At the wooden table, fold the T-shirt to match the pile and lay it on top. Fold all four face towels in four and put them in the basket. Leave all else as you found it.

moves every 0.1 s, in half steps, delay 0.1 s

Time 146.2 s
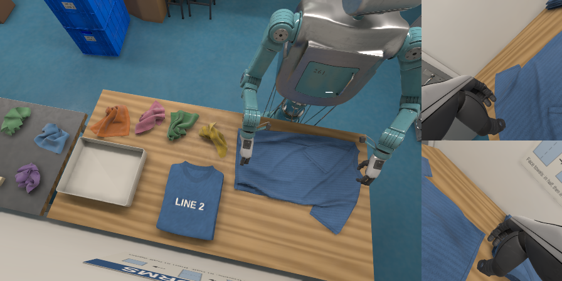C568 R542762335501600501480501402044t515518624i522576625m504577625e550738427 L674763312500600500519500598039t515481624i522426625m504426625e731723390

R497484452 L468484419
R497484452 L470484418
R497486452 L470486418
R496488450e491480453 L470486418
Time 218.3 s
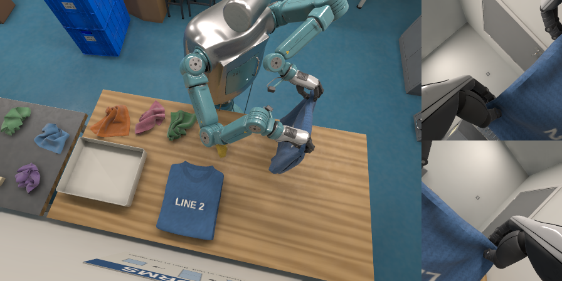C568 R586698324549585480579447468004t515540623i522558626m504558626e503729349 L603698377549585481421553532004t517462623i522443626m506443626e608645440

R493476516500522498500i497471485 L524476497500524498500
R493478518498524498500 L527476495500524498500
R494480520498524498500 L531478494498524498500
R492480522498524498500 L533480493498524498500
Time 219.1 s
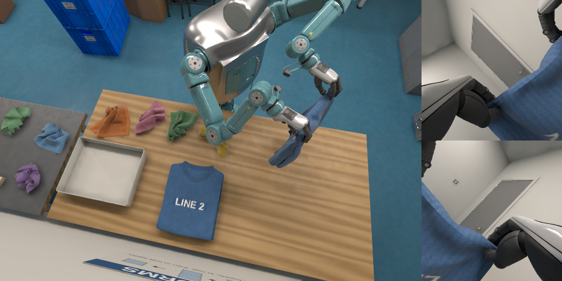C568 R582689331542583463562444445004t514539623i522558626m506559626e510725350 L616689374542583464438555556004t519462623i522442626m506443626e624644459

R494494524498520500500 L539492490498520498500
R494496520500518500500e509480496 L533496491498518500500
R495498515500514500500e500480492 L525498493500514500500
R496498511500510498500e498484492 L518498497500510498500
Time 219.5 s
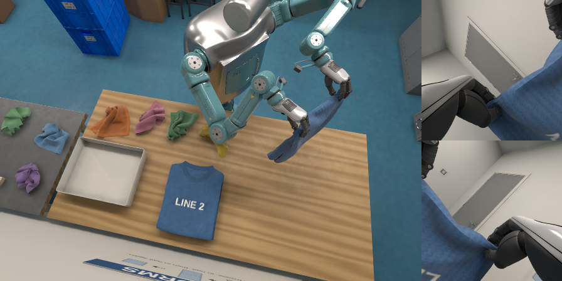C568 R581688336536582457553443437004t513539623i522557626m506559626e514721350 L623688372536583457447556563003t519462623i522442626m506444626e632648468

R497500507 L510498498
L504500499498502500500
hold
hold
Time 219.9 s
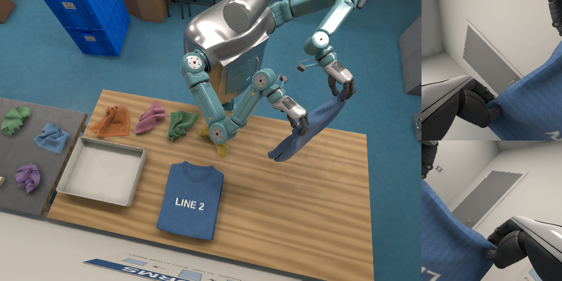C568 R580688337536582456550443435004t513539623i522557626m506559626e514719349 L625688371535582456449557565003t519462623i522442626m506444626e635650470

hold
hold
hold
hold
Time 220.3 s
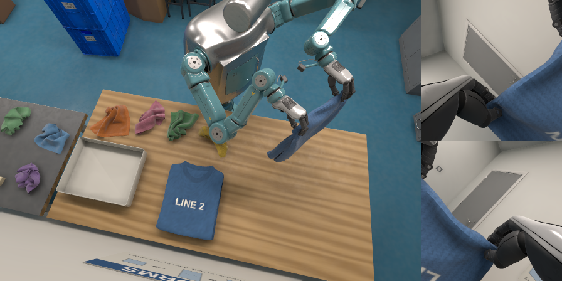C568 R580688337536582456550443435004t513539623i522557626m506559626e514719349 L625687371535582456449557565003t519462623i522442626m506444626e635650470

hold
hold
hold
hold
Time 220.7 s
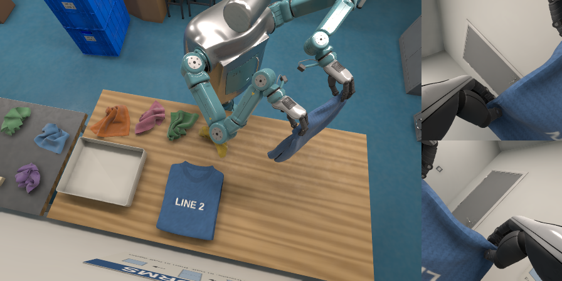C568 R580688337536582456551443435004t513539623i522557626m506559626e514719349 L625687371535582456449557565003t519462623i522442626m506444626e635650470

hold
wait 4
B500500498
B499500490
B498500479
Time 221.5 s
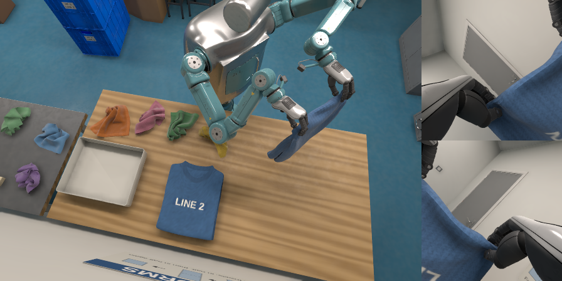C568 R580688337535582455550443435004t513539623i522557626m506559626e514719349 L625688371535582455449557565003t519462623i522442626m506444626e635650470

B497500468
B496499458
B495499449
B495500442
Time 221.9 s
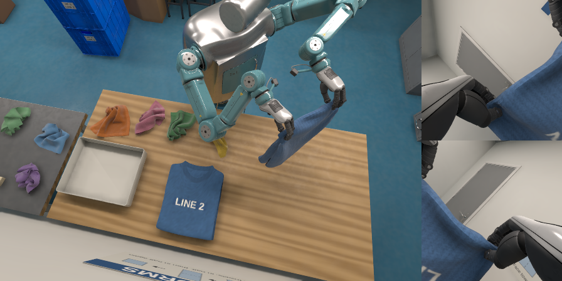C568 R565688332530582452543443430004t513539623i522557626m506559626e503719351 L613688361530582452457557570003t519462623i522442626m506444626e634650460

L498498500 B494500435
B493499429
Rt508537480 B493499425
B493500423
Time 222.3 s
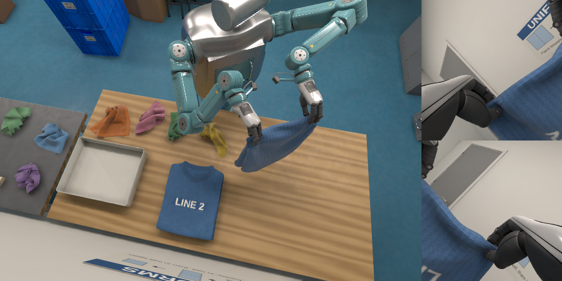C568 R535688327520582447528443423003t512539623i522556625m506560626e479719358 L588687346520583447472556578003t520462623i522442626m506444625e629650440

B493500422
B493500423
Rm499482491 B493499425
B493499429
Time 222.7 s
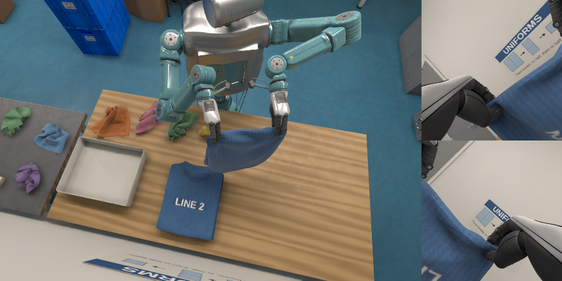C568 R501688329507582444509443418003t511540623i522556625m506560626e454719373 L557687335507583444491556582003t521462623i522442626m506444625e619650416

B494500434
R502498500500500502500 B495500441
B496500449
R500500500 B496499458
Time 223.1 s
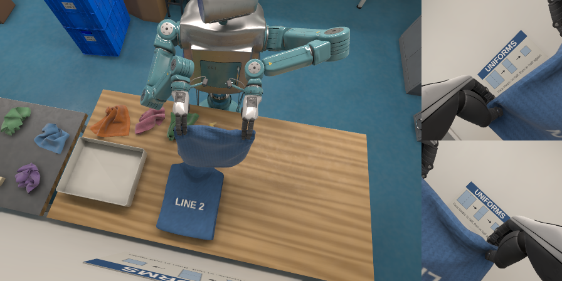C568 R474687337495582443493443418003t510540623i522555625m506560627e435719390 L530687332496582444507557582003t521462623i522442626m506445625e605650399

B497499468
B498500478
B499500489
hold
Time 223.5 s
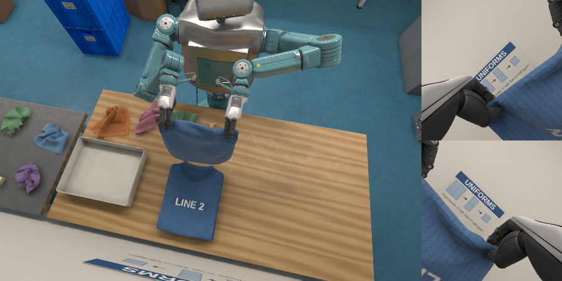C568 R462687343490582444486443419003t509540623i522555625m506560627e427719400 L517687332491582444514557581003t522462623i522442626m506445625e597650391

hold
hold
hold
hold
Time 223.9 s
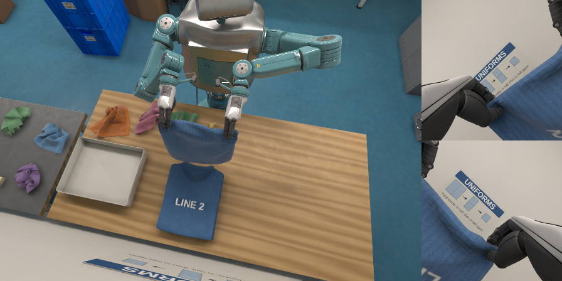C568 R462688343490582444486443419003t509540623i522555625m506560627e427719400 L517687332490582444514557581003t522462623i522442626m506445625e597650391

hold
R500506500e510512498 L498506500e506538478
R500520498e527538493 L498520498e513608440
R501538496e540562488 L499540496e507664421
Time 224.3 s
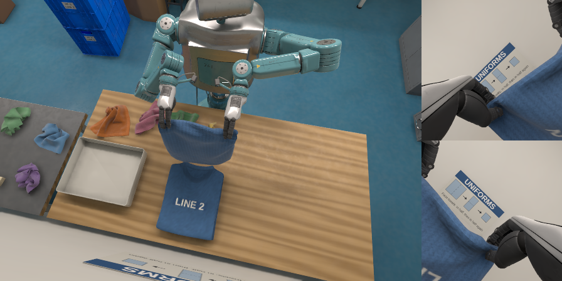C568 R461688343490582444486443419003t509540623i522555625m506560627e427720400 L516688333490582444514557581003t522462623i522442626m506445625e597653389

R501544496e542568484 L503544493e493680426
R500534500e542556484 L502534500e478666441
R499516504e541538490 L501516504e465640458
R499500506e530516498 L503502504e469588476
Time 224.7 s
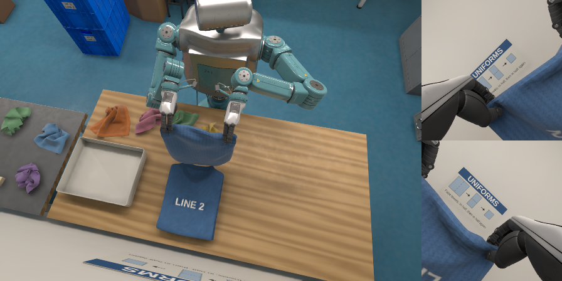C568 R462697342490583444486444419003t509540623i522555625m506560627e436733397 L517696332490583445515556581003t522462623i522442626m506445625e596688375

Le486536493
hold
R500502498
hold
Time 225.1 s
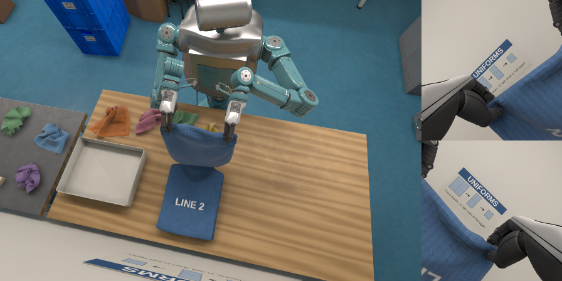C568 R462696343490582444486443419003t509540623i522555625m506560627e440735397 L517696332490582444514557581003t522462623i522442626m506445625e593699372

hold
hold
hold
hold
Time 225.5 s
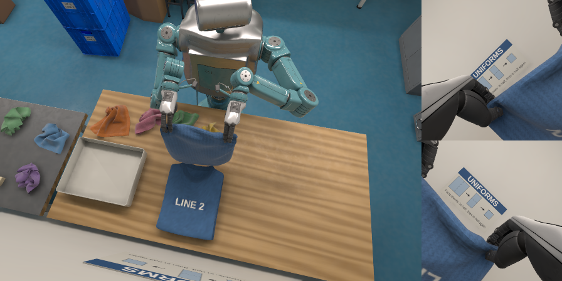C568 R462696343490582444486443419003t509540623i522555625m506560627e439735397 L517696332490582444514557581003t522462623i522442626m506445625e593699372

hold
hold
hold
hold
hold
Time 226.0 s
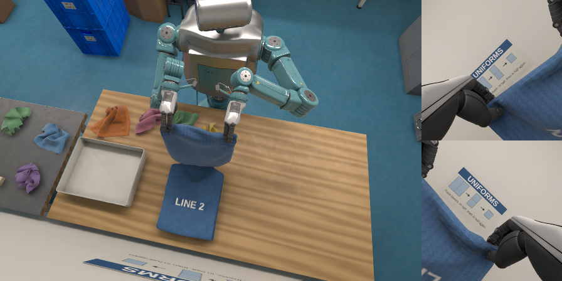C568 R462696343490582444486443419003t509540623i522555625m506560627e439735397 L517696332490582444514557581003t522462623i522442626m506445625e593699372

hold
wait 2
R498510500 L498510500
R496522501502500500500e482510510 L496522499502500500500
R493534497504502499500e466512513 L493534495504502499500
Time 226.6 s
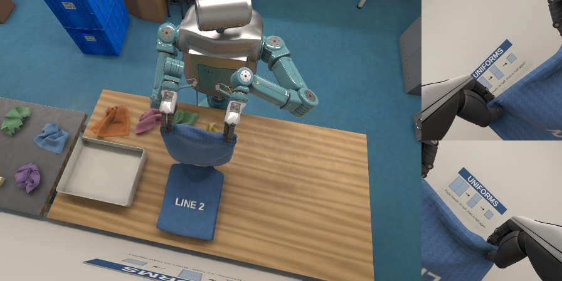C568 R461697343490582444486443419003t509540623i522555625m506560627e439736397 L517697332490582444514557581003t522462623i522442626m506445625e593699372

R493540493504502499500e460514516 L490540492504502499500
R492544489504500499500e459514518 L492544489504502499500
R491542487504500499500e461510520 L491542485504502499500
R491540484504502499500e465506517 L495538483504502499500
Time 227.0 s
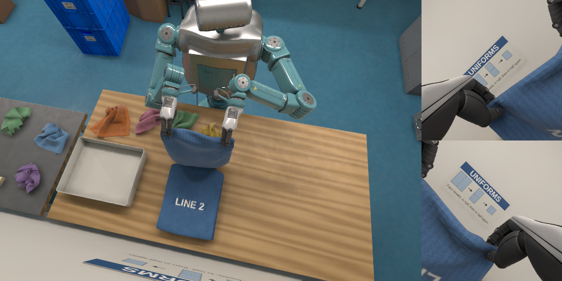C568 R460705341490584447485446418003t509540623i522555625m506560627e431739401 L515705331490584447515554583003t522462623i522442626m506445625e592704371

R494536481e476510515 L494536481
R495534476502500500500 L495534476
R495530473 L495532473
R494528469 L493528467
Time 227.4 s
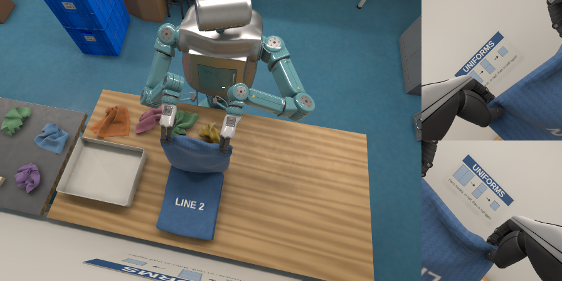C568 R459713337490585449484448416003t509540623i522555625m506560627e426741404 L514713327490585448516552584003t522462623i522442626m506445625e593708372

R493528463 L493528465
R490528461t511537479 L493526463
R491526463 L493526463
R493526465500500500500 L493528463502500500500
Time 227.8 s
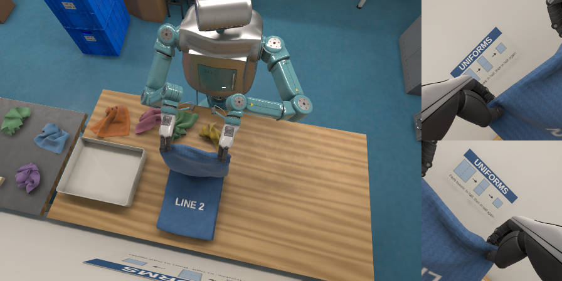C568 R457719330490585449484448416003t509540623i522555625m506560627e426744406 L512719319490585449516552584003t522462623i522442626m506445625e592711372

R493528465502500500500 L493528465
R493528465 L493528465502500500500
R493528465502500500500 L493528465502500500500
R493528467504500499500 L493528467504500499500e492504500
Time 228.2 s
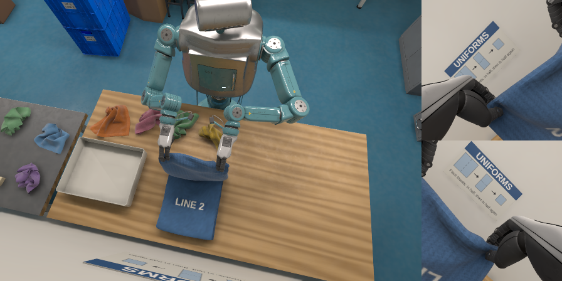C568 R455725322490586450483449416003t509540623i522555625m506560627e426745406 L511725311491586450516551585003t522462623i522442626m506445625e589714371

R493528467 L493528467e489500498
R494526469502498500500 L494524469502502500500e489504498
R495524473 L495522473
R496514480502500500500 L498516480502500500500
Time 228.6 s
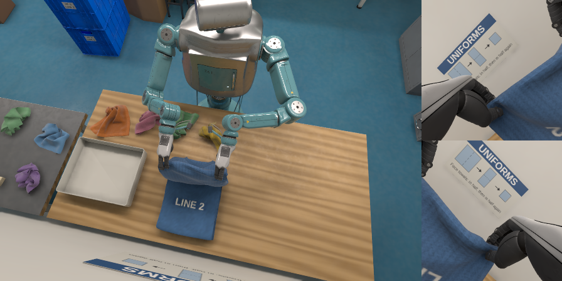C568 R454731315490587452483451414003t509540623i522555625m506560627e427745406 L509731304491587452517549586003t522462623i522442626m506445625e587715371

R498510488 L498512488
R499506494 L499506494
hold
R500500500
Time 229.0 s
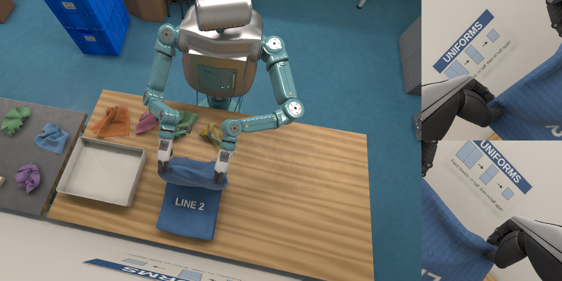C568 R453734312490588453483452414003t509540623i522555625m506560627e428745406 L509734301491588453517548586003t522462623i522442626m506445625e585716371

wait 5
R500500502 L500500502
R501500506 L501500506 B502500500
R502500510 L504500509 B505500500
R504500511 L504500511 B507500499
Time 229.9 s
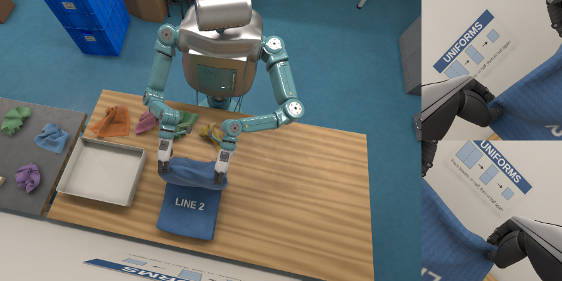C568 R454734312490588453483452414003t509540623i522555625m506560627e428745406 L509734302491588453517548586003t522462623i522442626m506445625e586717371

R505500515 L505502515 B509499499
R506500521 L507500523 B510499499
R507500525 L509500525 B512499499
R509500527 L511500526 B513500499
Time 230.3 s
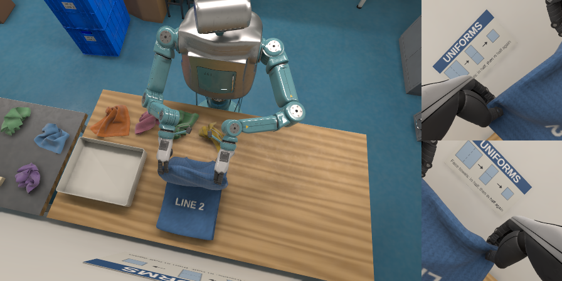C568 R453734312490588453483452414003t509540623i522555625m506560627e427746403 L509734301491588453517548586003t522462623i522442626m506445625e587717367

R512500528 L510500529 B514500499
R512500530500498500500 L510500531500498500500 B515499499
R510500531e492506510 L511500533e515496503 B516499498
R508500529 L510500531 B516499498
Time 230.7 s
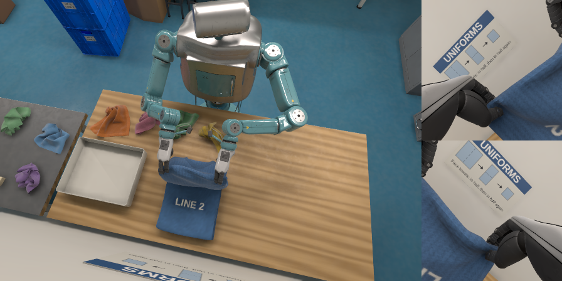C568 R454734312490588453483452414003t509540623i522555625m506560627e425749400 L509734302491588453517548586003t522462623i522442626m506445625e588718362

R510500529 L512500530 B515499499
R510500529 L510500531 B514499499
R509500527 L510500529 B513500499
R509500525 L509500525 B512500499
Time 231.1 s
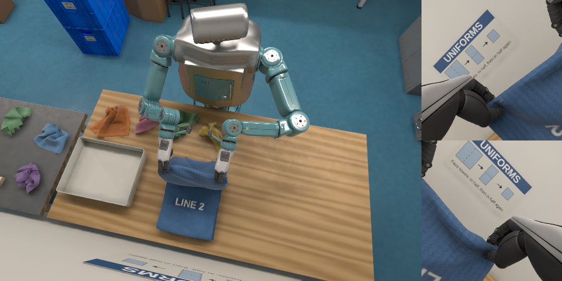C568 R454734312490588453483452414003t509540623i522555625m506560627e422750396 L509734302491588453517548586003t522462623i522442626m506445625e589718356

R508500521 L508500521 B510499499
R505500517 L503498518 B508499499
R503500514 L503498514502498500500 B507500499
R504500509 L504500509 B505500500
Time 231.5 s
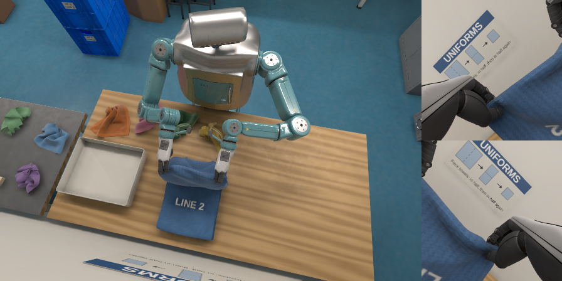C568 R453734313490588453483452414003t509540623i522555625m506560627e421752393 L509734302491588453517548586003t522462623i522442626m506445625e590719352

L503502504500500500500
R500498502 L500500502
hold
hold
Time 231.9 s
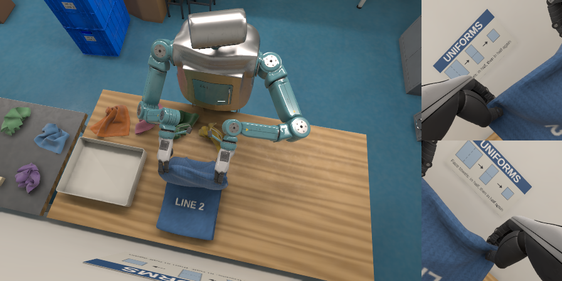C568 R454734313490588453483452414003t509540623i522555625m506560627e421752391 L509734302491588453517548586003t522462623i522442626m506445625e590719351

hold
hold
hold
hold
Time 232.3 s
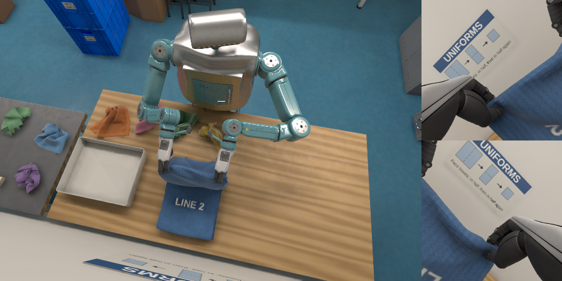C568 R454734313490588453483452414003t509540623i522555625m506560627e421752391 L509734302491588453517548586003t522462623i522442626m506445625e590719351

hold
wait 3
R498506492 L498506492
R497512484 L497512484
R495520474 L495520474
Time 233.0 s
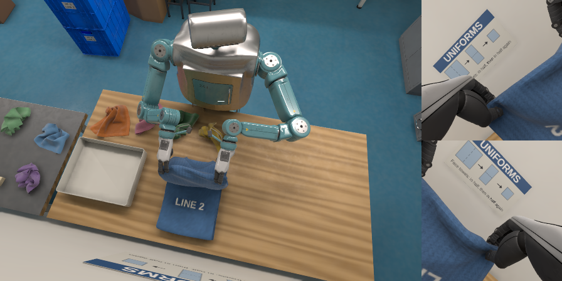C568 R454734312490588453483452414003t509540623i522555625m506560627e421752392 L509734301491588453517548586003t522462623i522442626m506445625e590719351

R494524469 L494524469
R491528465 L493528465
R491528465 L493528463
R493528465 L493528465
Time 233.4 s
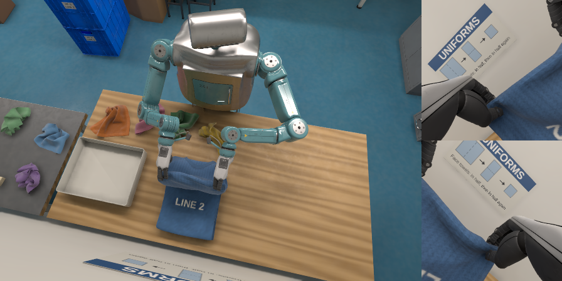C568 R452739306490588453483452414003t509540623i522555625m506560627e421753392 L508739295491588453517548586003t522462623i522442626m506445625e588721351

R493528465 L493528465
R493528467 L493528465
R493528467 L493528465e489504498
R493528467 L493528467
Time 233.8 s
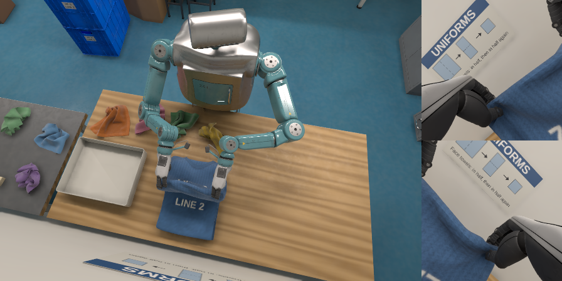C568 R451745298490588453483452414003t509540623i522555625m506560627e422753392 L506745287491588453517548586003t522462623i522442626m506445625e585724351

R493528465 L493528467
R493528465 L493530467
R491528467 L493530465
R493528467 L493528465
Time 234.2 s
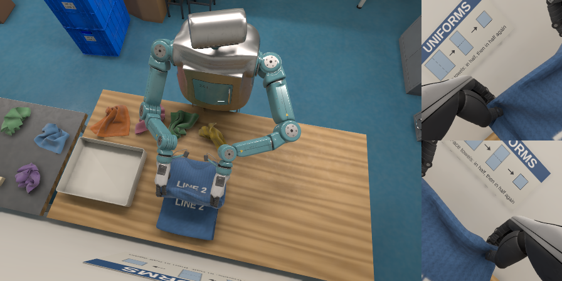C568 R449751291490588453483452414003t509540623i522555625m506560627e424753391 L505751280491588453517548586003t522462623i522442626m506445625e582725351

R493530467 L493528467
R493530467 L493530467
R491530467 L493530467
R493530467 L493530467
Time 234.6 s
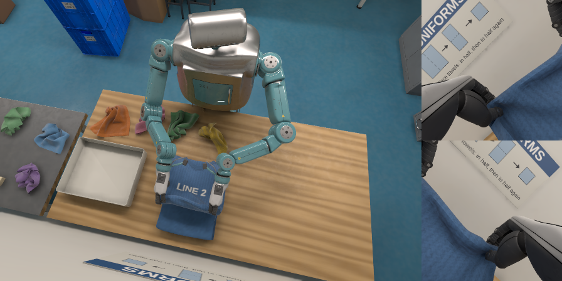C568 R448758283490588453483452414003t509540623i522555625m506560627e426752389 L503758272491588453517548586003t522462623i522442626m506445625e577728350

R493530467 L495530466
R493528467 L493530467e473502497
R493530467 L493528467
R493530467 L493526467
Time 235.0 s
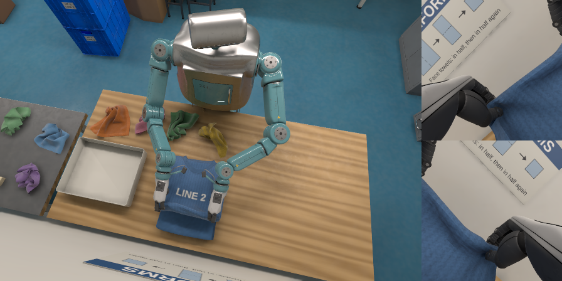C568 R446764276490588453483452414003t509540623i522555625m506560627e429750386 L502764265491588453517548586003t522462623i522442626m506445625e572729350

R493528467 L493530467
R493528465 L493530465
R491528465 L493528465
R494526469 L494524469
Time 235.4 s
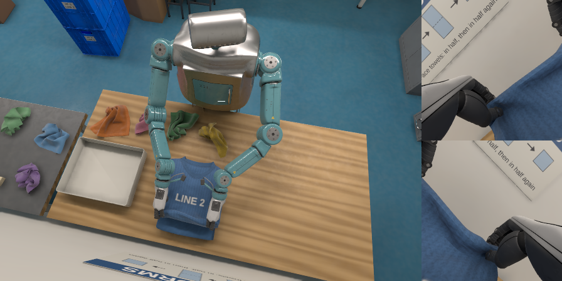C568 R445770269490588453483452414003t509540623i522555625m506560627e433746382 L501771258491588453517548586003t522462623i522442626m506445625e563730350

R495520473 L495520473
R496514480 L496516478
R497512486 L497512486
L499506494
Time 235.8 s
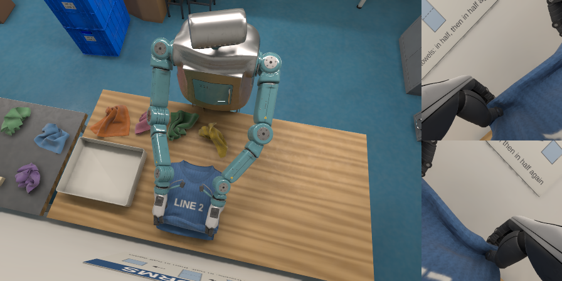C568 R444775263490588453483452414003t509540623i522555625m506560627e438741378 L499775252491588453517548586003t522462623i522442626m506445625e554730351

hold
hold
hold
hold
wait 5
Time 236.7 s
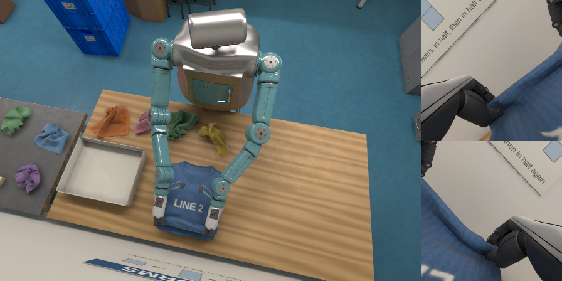C568 R444776262490588453483452414003t509540623i522555625m506560627e439740377 L499776251491588453517548586003t522462623i522442626m506445625e552730351

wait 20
Rt510535481i497475487m499482491 L500500498t499464480i497529485
R498500498t508523490i498484493m499488494 L500498498t497476490i498520491m499507496
R497498496t507504499i499498498m499496497 L499496496t495495498i499505497m498498499
R499496496t506496502i499503500m501499499 L499496496t494503501i499500499m498496500
R501496496500498500500t506490502i498510500m500505499 L499496496t493509501i499494499m498490500
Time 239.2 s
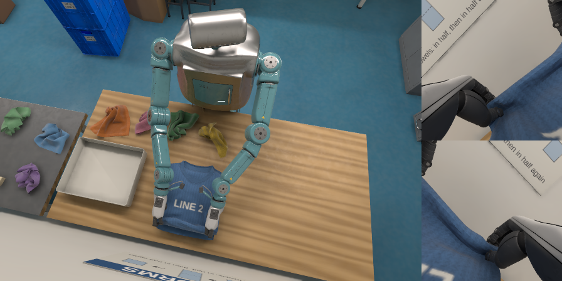C568 R443776262490588453483452414004t510539623i523556625m504560626e439739377 L499776251491588453517548586005t521463624i522441626m505444625e551729351

R499496496t505494501i499505500m500501499 L499496496t494505501i500498499m499495500
R499496496t504490500i499509500m500507499 L499496496t496509500i500492499m500492500
R499496496t502496500i500502500m500501500 L499496496t498505500i500497500m500499500
R499496496500500498500t500494499i500506500m500506500 L499496496t500509499i500493500m500494500
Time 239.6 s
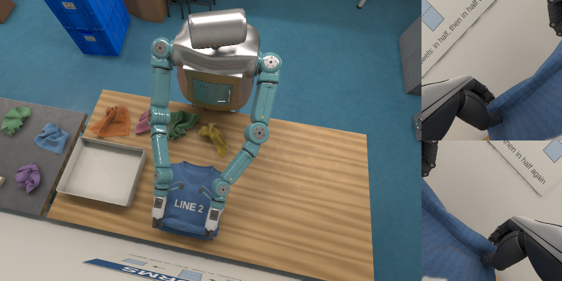C568 R443775261491588453484452414018t516530625i521563625m504563625e439738376 L499775250491588453517548586019t514470625i521437625m504436625e550729351

R499496496t498499500i501502500m500502501 L499496496t502502500i500498501m500498500
Rt498494500i500507500m500508500 L499496496t502505500i500494500m500493500
R500498498t499498500i500502500m500503500 L500496498t501501500i500497500m500497500
R500498498t500493500i500507500m500508500 L500498498t501506500i500492500m500492500
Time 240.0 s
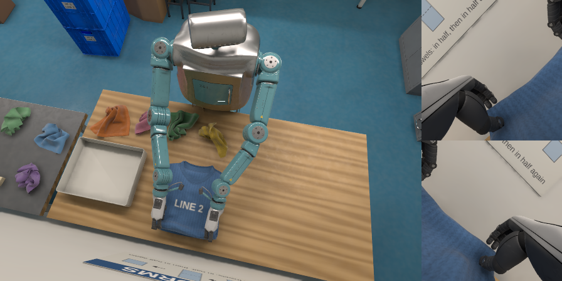C568 R443774260491588453483452414029t515525624i521569625m504568625e439737376 L499774249491588453517548586030t514477624i521431626m504431625e549728351

Rt500494500i500506500m500506500
Lt500505500
hold
hold
